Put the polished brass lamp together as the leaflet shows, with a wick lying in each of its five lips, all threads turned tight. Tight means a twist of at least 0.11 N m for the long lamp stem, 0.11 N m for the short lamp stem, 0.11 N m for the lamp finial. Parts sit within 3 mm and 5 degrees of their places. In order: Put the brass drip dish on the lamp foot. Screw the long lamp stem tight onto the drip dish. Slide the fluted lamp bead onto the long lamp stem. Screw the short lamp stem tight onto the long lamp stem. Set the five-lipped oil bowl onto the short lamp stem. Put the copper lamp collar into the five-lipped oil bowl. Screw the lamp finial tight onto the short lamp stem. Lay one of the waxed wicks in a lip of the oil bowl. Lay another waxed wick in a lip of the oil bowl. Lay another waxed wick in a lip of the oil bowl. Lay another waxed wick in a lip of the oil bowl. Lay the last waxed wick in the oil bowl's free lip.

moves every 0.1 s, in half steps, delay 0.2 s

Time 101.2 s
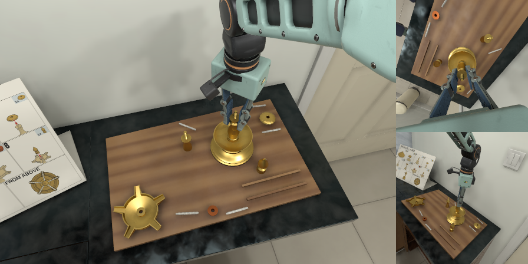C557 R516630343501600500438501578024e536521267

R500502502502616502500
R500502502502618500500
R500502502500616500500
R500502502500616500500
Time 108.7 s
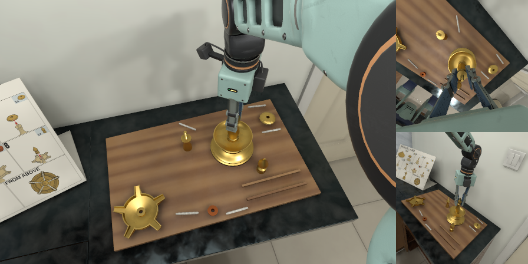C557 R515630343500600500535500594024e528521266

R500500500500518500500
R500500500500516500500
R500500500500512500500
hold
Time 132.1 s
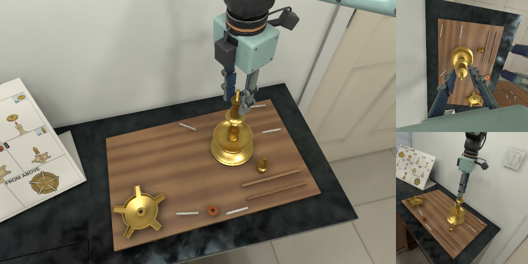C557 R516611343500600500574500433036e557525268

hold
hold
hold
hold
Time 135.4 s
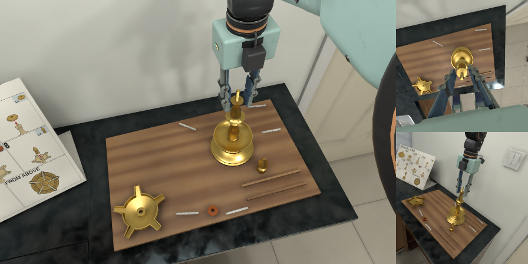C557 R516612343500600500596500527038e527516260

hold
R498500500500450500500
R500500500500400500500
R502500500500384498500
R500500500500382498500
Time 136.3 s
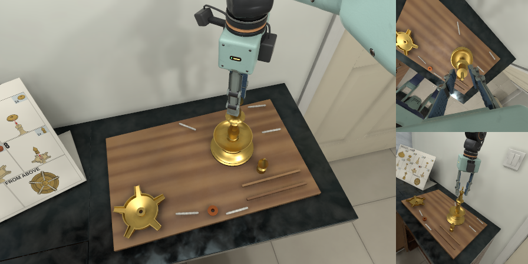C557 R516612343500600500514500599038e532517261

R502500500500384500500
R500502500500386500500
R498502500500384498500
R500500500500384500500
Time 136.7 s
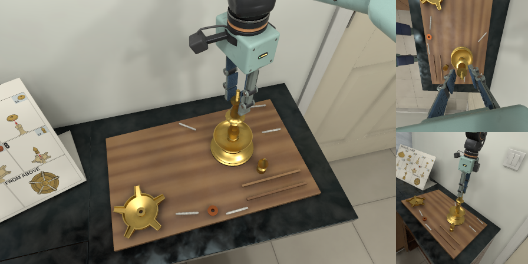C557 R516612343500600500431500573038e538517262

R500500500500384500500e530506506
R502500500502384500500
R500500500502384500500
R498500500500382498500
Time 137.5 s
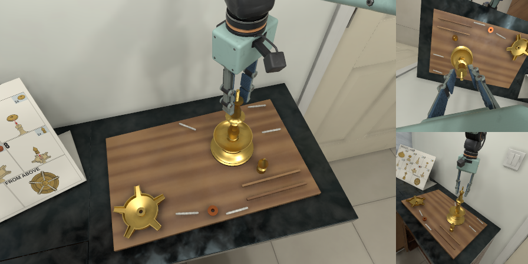C557 R516612343500600500443500418038e548520264

R500500500500384500500
R500500500500384498500
R500500500502386498500
R500500500502392500475
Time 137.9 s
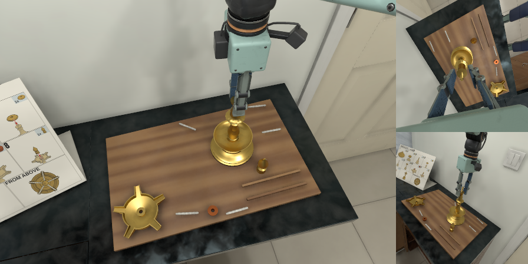C557 R516612343500600500529500404038e554523267

R500500500500434500500
R500502500500478500500
hold
hold
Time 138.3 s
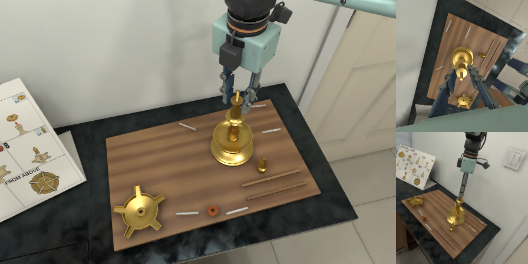C557 R516612343500600500580500440027e558525268

hold
hold
hold
R500500498498548500500e494496499
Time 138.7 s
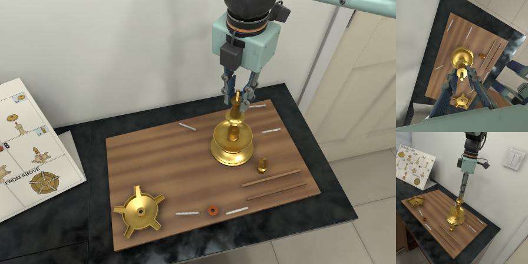C557 R516612343500600500580500440026e558525268

R500500498498598502500
R500500498500616502500
R500500500500618500500
R500500500498618500500
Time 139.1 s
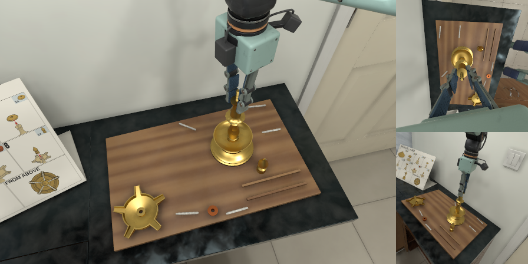C557 R516612343500600500534500406026e554523266

R500500500498618500500
R500500500498616500500e477492493
R500500500498618500500
R500500500498614502500
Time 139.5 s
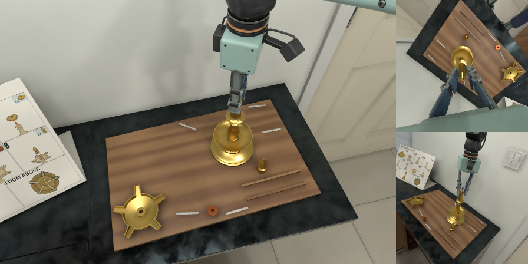C557 R516612343500600500438500422026e548520264

R500500500498616502500
R500500500498618502500
R500500500500618502500
R500500500500618502500
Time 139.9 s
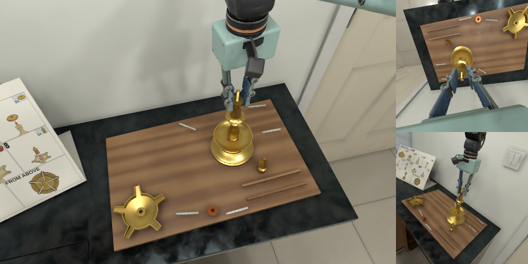C557 R516612343501600500400501499026e542518263

R500500500500616502500e486498496
R500500500500616502500
R500500500500618502500
R500500500502618502500
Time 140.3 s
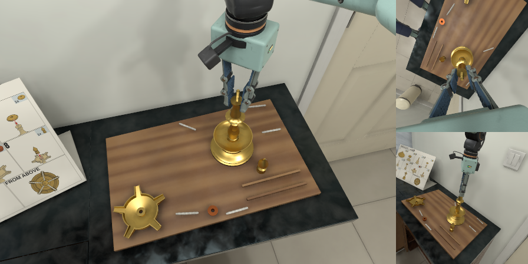C557 R516612343501600499428501570026e537518262

R500500500502618502500
R500500500502614502500
R500500500502616502500
R500500500500616500500
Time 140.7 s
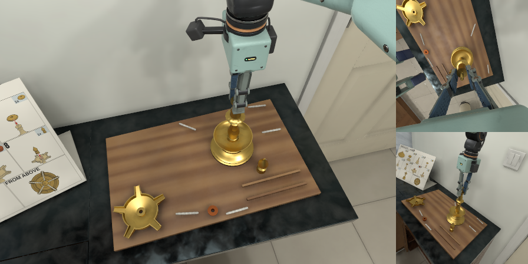C557 R516612343500600499510501600026e532517261

R500500500500616500500
R500500500500616500500e486498496
R500500500500608500512
R500500500500568500500
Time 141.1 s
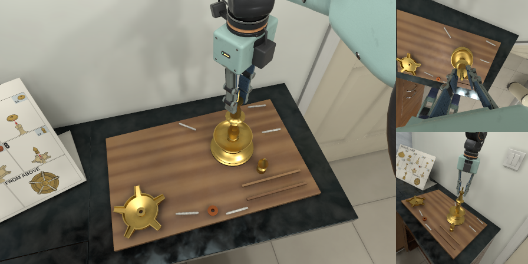C557 R516612343500600500589500546026e528517260

R500500500500524500500
hold
hold
hold
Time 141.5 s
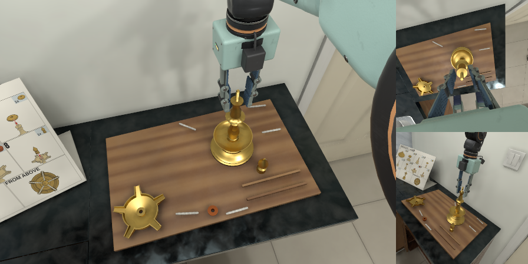C557 R516612343500600500596500527038e527516260

R500500500500450500500
R500500500500400500500
R500500500500384500500
R500500500500382498500
R500500500500382498500
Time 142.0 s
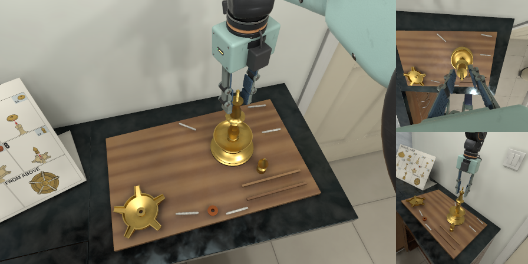C557 R516612343500600500573500568038e530517260

R500500500500382500500
R500500500500382500500e528502505
R500500500500382500500
R500502500500382500500
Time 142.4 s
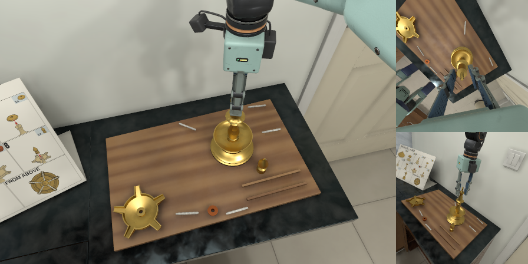C557 R516612343500600500492500600038e534517261

R500502500500386500500
R500500500500382500500
R500500500502384500500
R500500500502384500500
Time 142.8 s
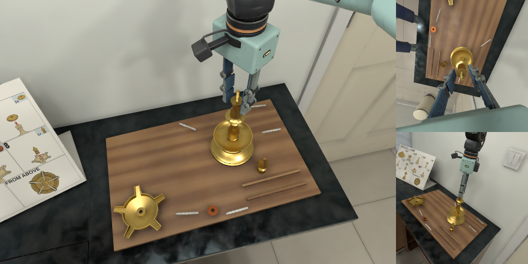C557 R516612343500600500417500556038e539518262

R500500500500382498500e527508507
R500500500500384498500
R500500500500384500500
R500500500500384500500
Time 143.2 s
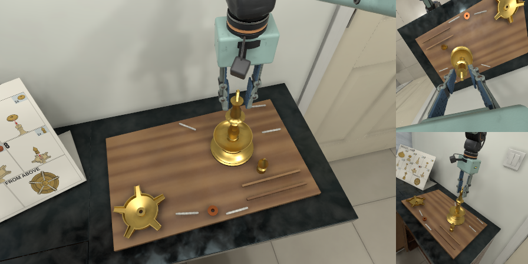C557 R516612343500600500405500470038e544519263

R500500500500382500500
R500502498500382498500
R500500500502384498500e531514510
R500500500502384500500
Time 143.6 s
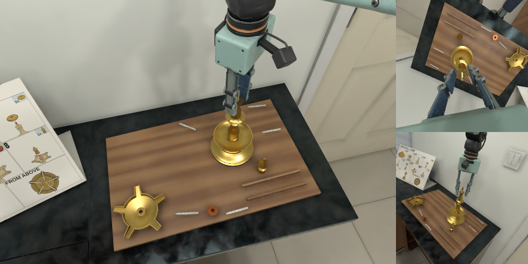C557 R516612343500600500463500407038e549521265

R502500500500390500475
R500500500500434500500
hold
hold
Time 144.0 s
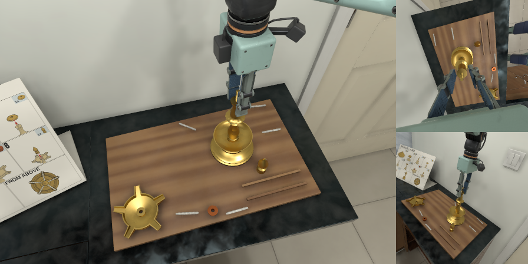C557 R516612343500600500543500410035e555524267

hold
hold
hold
hold
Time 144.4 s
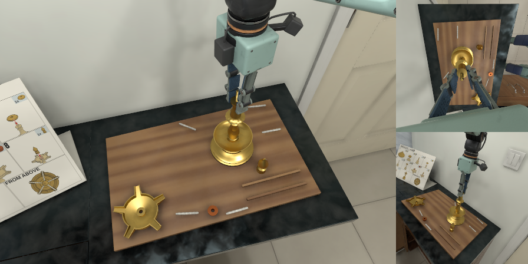C557 R516612343500600500546500411026e555524267

R498500500500548500500
R498500500498598500500
R498500500498616500500
R498500500498616500500
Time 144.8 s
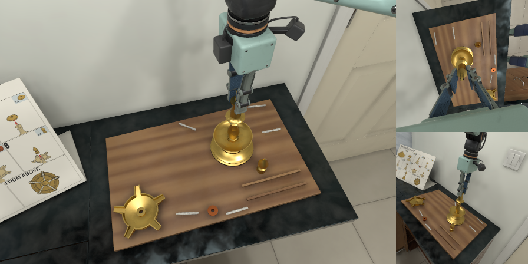C557 R516612343500600500511500401026e552522266

R498500500498616502500e478492495
R500500500498616502500
R500500500498616502500
R500500502498616502500
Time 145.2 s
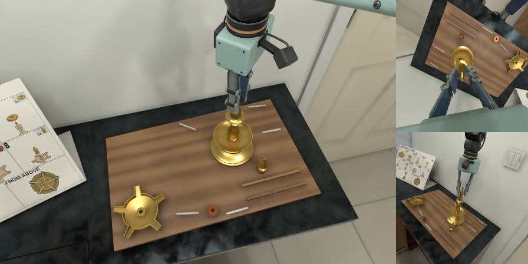C557 R516612343501600501422501437026e546519264

R500500502498618504500
R500500502500618504500
R500500502500616502500
R500500502502616502500e487496494
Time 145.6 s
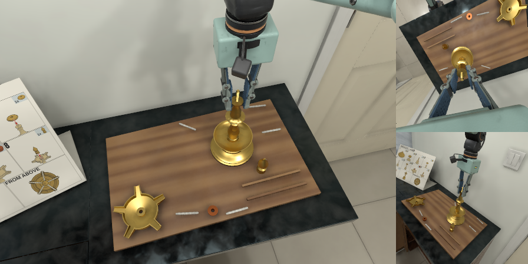C557 R516612343501600499401501510026e540518263

R500500502502616502500
R500500502502618502500
R500500500502618502500
R502500500502616502500
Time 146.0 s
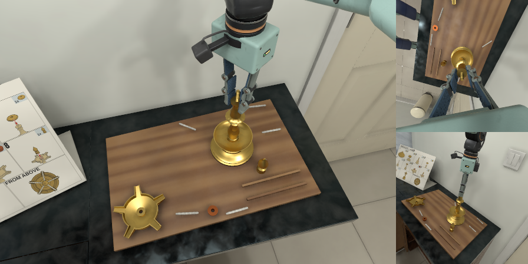C557 R516612343501600499446501584026e536518262

R502500500502616500500
R502500500502618500500
R502500500500616500500
R500500500500616500500
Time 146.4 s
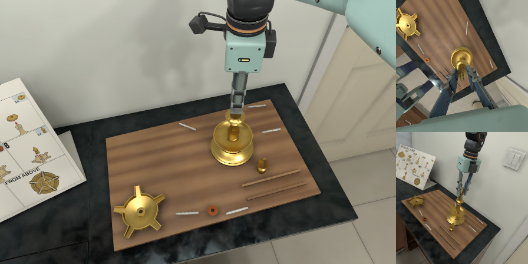C557 R516612343500600500542501591026e531517261

R500500500500616500500
R500500500500608500512e488500499
R500500500500566500500
R500500500500522500500
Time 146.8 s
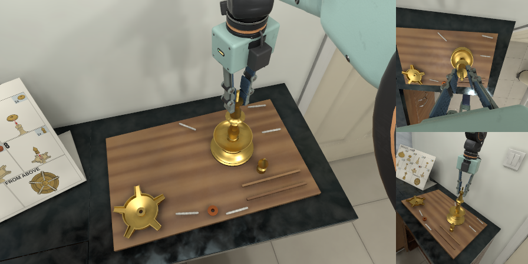C557 R516612343500600500593500537027e527517260

hold
hold
hold
R500500500500452500500
R500500500500404500500
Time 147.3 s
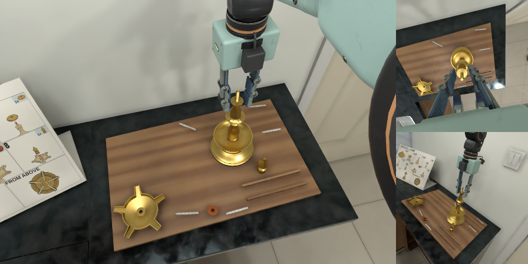C557 R516612343500600500596500528038e527517260

R502500500500390500500
R500500500500386500500
R500500500500386498500
R500500498500388498500
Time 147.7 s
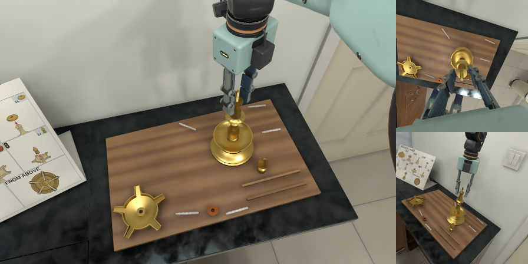C557 R516612343500600500557500582038e531517261

R500500498500388500500
R502500500500386500500
R502502500500386500500e528502505
R500502500500386500500
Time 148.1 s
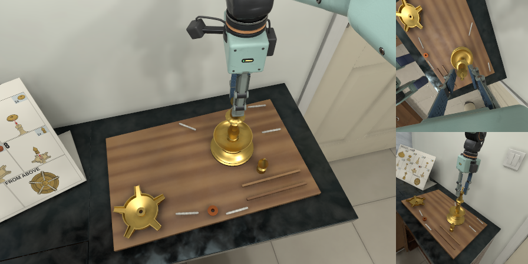C557 R516612343500600500464500593038e534517261

R500500500500386500500
R498500500500388500500
R500500500500388500500
R500500500502386500500
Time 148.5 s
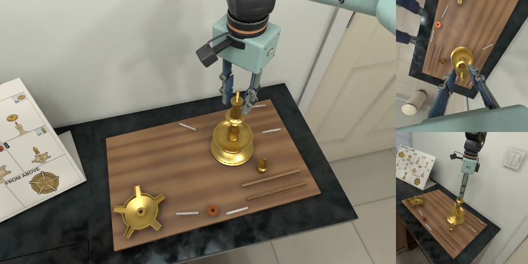C557 R516612343500600500410500543038e539518262

R500500500502386500500e528508505
R500500500500386498500
R500500502500386498500
R500500500500388500500
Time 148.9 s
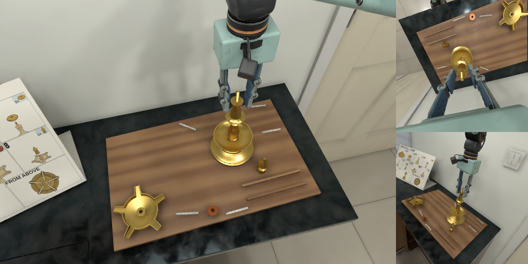C557 R516612343500600500409500459038e545519264

R500500498500388500500
R500500500500390500500e531510510
R500500500502388500500
R500502500502396500475
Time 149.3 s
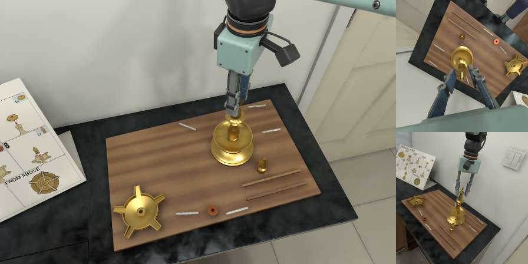C557 R516612343500600500473500404038e550521265

R500500500500436498500
R498500500500476500500
hold
hold
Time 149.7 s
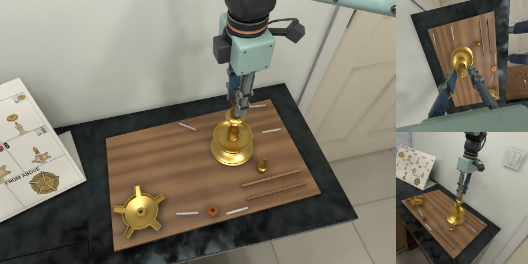C557 R516612343500600500533500406027e554523266

hold
hold
hold
R500500500500548500500
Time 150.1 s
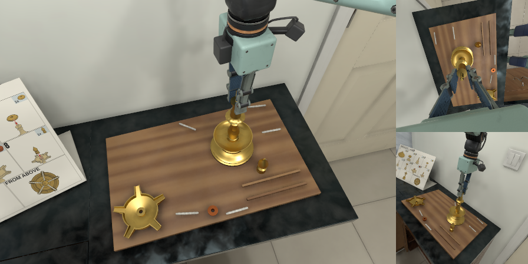C557 R516612343500600500533500406026e554523266

R500500500500598500500
R498500500498616500500
R498500500498612500500e476494495
R500500500498614500500
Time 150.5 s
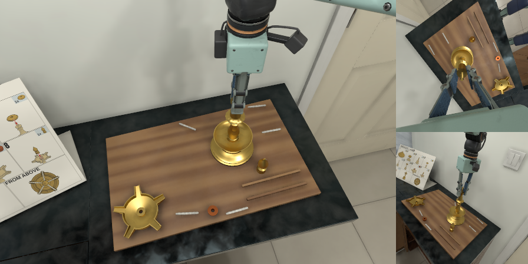C557 R516612343500600500475500403026e549521265

R500500500498616502500
R500500502498616502500
R500500502498614502500
R500500502500614502500
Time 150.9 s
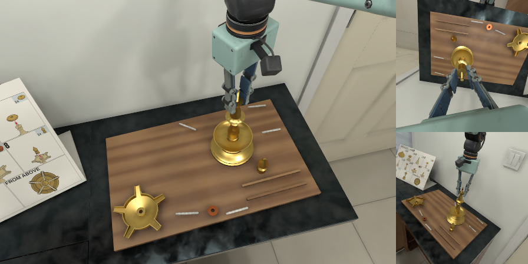C557 R516612343501600500406501467026e544519263

R500500502500616504500
R500500502500614504500
R500500502500614504500e488496497
R500500502502616502500
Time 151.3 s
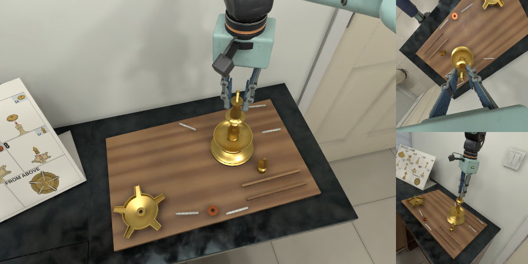C557 R516612343501600499414501551026e538518262

R502500502502616502500
R502500500502616502500
R502500500502608502500
R502500500502590502500
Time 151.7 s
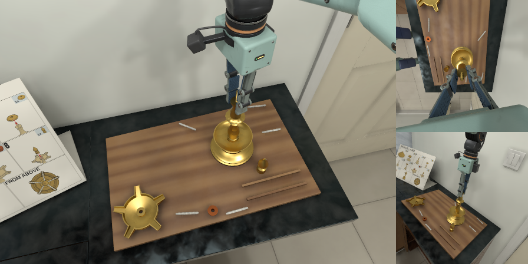C557 R516612343500600499485501599026e534517262

R502500500502564500500
R500500500502542500500
R502500500502528500500
R502500500502524500500
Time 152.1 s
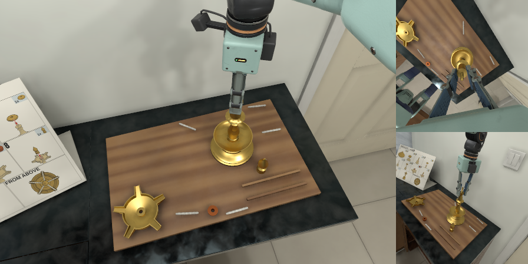C557 R516612343500600499527501596026e531517261

R502500500502522500500
R500500500500522500500
R500500500500522500500
R500500500500522500500
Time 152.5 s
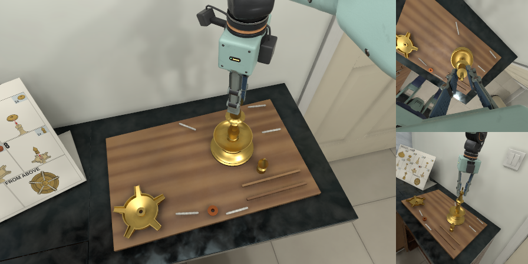C557 R516612343500600499544501590026e530517261

R502500500500522500500
R502500500500522500500
R500500500500522500500
R500500500500522500500
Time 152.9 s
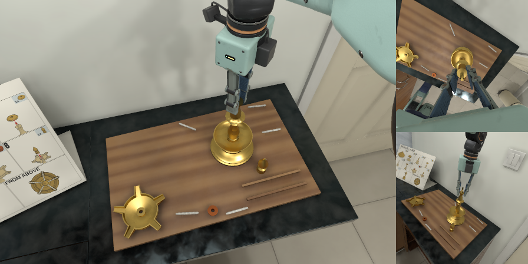C557 R516612343500600500559500581026e529517261

R500500500500522500500e504500499
R500500500500522500500
R500500500500522500500
R500500500500518500500
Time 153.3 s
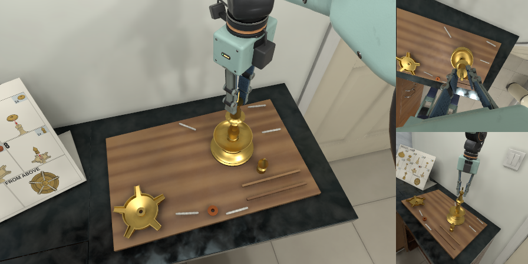C557 R516612343500600500573500569026e529517260

R500500500500496500500
hold
hold
hold
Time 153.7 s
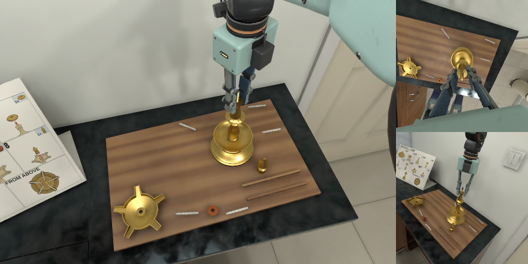C557 R516612343500600500573500568026e529517260

hold
R500500500500508500500
R500500500500516500500
R500500500500520500500
R500500500500518500500
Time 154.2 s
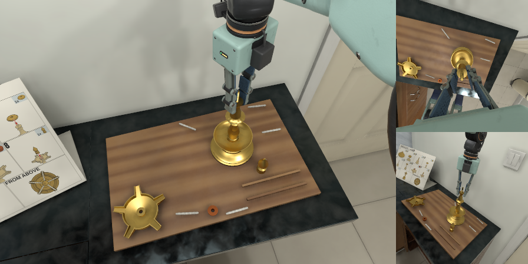C557 R516612343500600500578500563026e529517260

hold
R500500500500504500500
hold
hold
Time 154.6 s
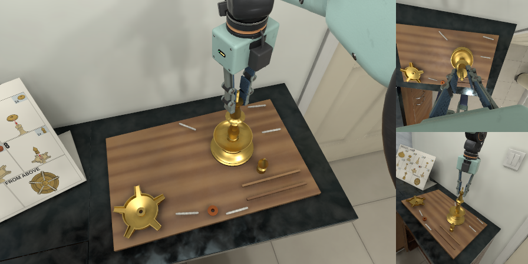C557 R516612343500600500581500558026e528517260

R500500500500502500513
hold
hold
hold
hold
